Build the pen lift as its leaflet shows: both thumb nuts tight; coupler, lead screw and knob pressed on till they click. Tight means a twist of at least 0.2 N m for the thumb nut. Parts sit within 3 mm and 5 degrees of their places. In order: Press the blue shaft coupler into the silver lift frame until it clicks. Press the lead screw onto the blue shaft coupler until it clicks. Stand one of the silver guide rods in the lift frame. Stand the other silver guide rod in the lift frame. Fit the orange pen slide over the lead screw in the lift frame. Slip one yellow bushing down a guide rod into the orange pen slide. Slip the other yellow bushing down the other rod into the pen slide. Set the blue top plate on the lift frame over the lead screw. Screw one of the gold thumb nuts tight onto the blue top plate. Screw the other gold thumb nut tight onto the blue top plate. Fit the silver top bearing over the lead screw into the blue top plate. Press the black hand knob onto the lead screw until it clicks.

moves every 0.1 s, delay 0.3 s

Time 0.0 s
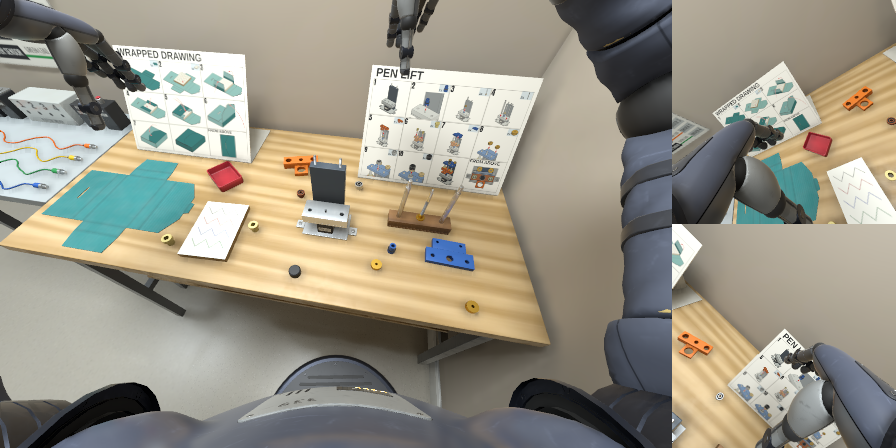C554 R526540368500600500499500600096t515488623i521606624m504606625r487607622l472604602e588531311 L413549345500600500501500400096t515512623i521394624m504394625r487393622l472396602e369547272 E500554

hold
B495500500
B482500500
B466500500
B456500500
B454500500
B460500500
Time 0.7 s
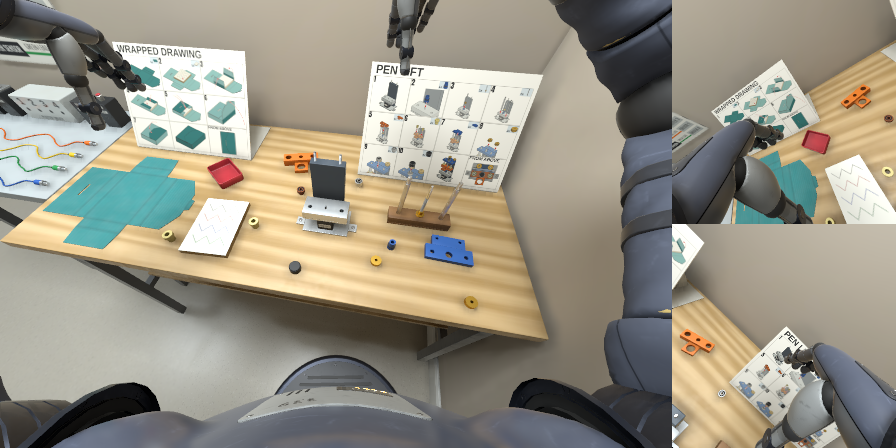C554 R526541368500600499499501600096t515488623i521606624m504606625r487607622l472604602e588531310 L413549345500600499501499400096t515512623i521394624m504394625r487393622l472396602e369547272 E500554

B473500500
B489500501
B499500504
B503500509
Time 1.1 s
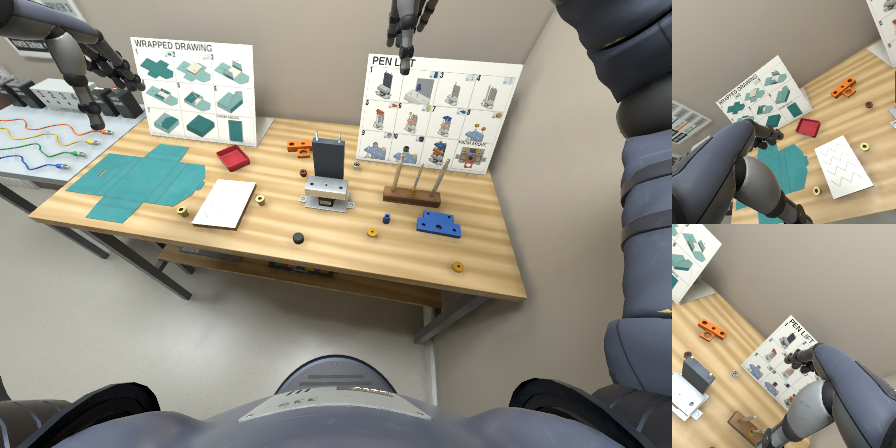C553 R526539369500600501499499600096t515488623i521606624m504606625r487607622l472604602e588532315 L413548346500600501501501400096t515512623i521394624m504394625r487393622l472396602e369547276 E500554

B503500516
B503500522
L499499498 B504500528
L499500500 B505500534
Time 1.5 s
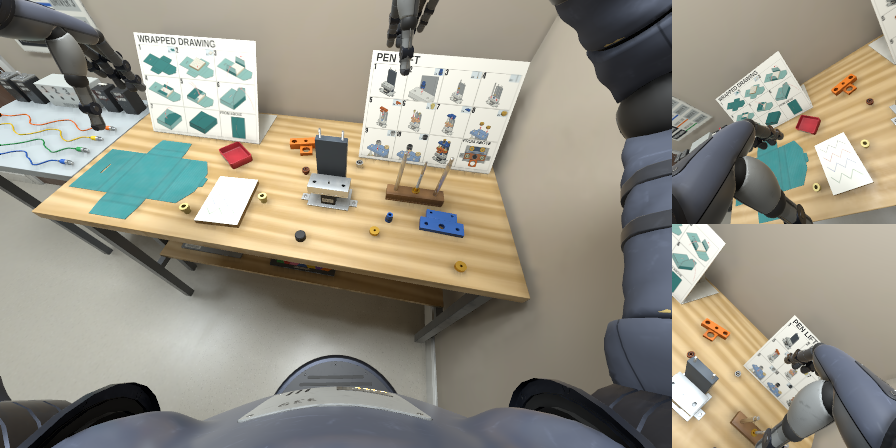C554 R526540368500600500499500600096t515488623i521606624m504606625r487607622l472604602e588531309 L413549345500600500501500400096t515512623i521394624m504394625r487393622l472396602e369547272 E499554

R499501502 L499501501 B506500540
B507500545
B508500550
R499499499 B509500555
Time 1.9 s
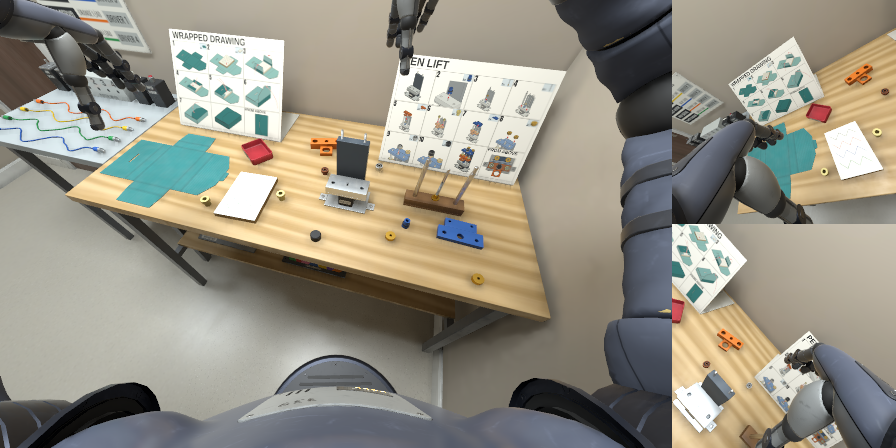C554 R526540368500600500499500600096t515488623i521606624m504606625r487607622l472604602e589531309 L412549345500600500501500400096t515512623i521394624m504394625r487393622l472396602e369547274 E500554

B509500559
L499500500 B509501564
B510501568
B511501570
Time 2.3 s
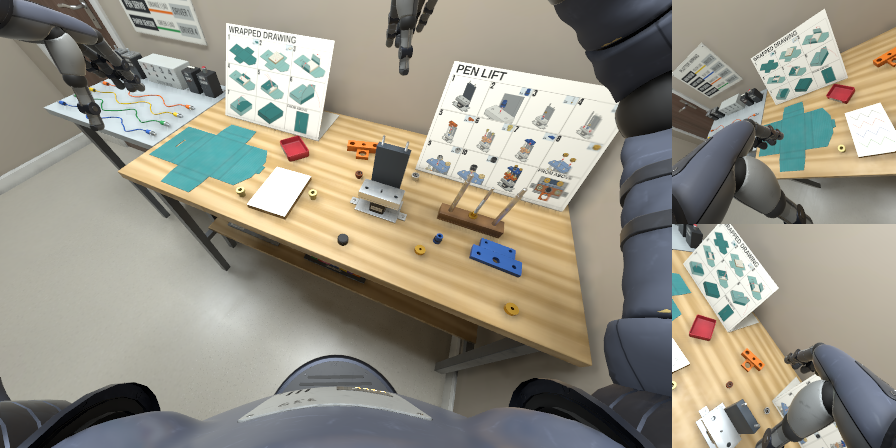C554 R525540368500600500499500600096t515488623i521606624m504606625r487607622l472604602e590531308 L412549345500600500501500400096t515512623i521394624m504394625r487393622l472396602e370547275 E500554

R499500500 B512501573
B512501576
B512501579
B512501581
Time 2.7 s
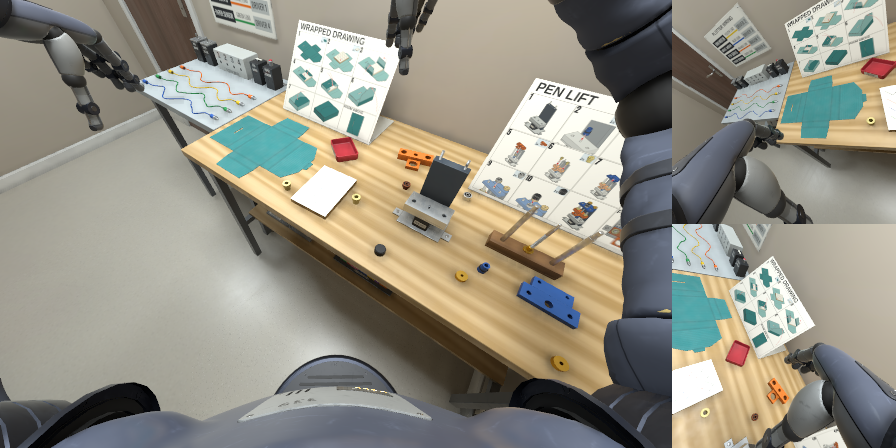C554 R525540368500600500499500600096t515488623i521606624m504606625r487607622l472604602e588531311 L412549345500600500501500400096t515512623i521394624m504394625r487393622l472396602e369547272 E500554

B512501582
B512501582
L500500499 B513501583
B513501583
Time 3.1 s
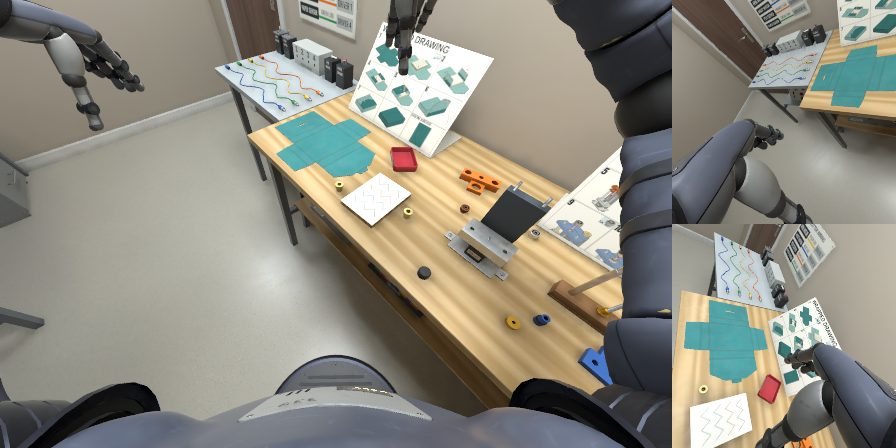C554 R525540369500600500499500600096t515488623i521606624m504606625r487607622l472604602e590531307 L412549345500600500501500400096t515512623i521394624m504394625r487393622l472396602e370547275 E500554

B513501582
R499499499 B512501581
B512501580
B512501578
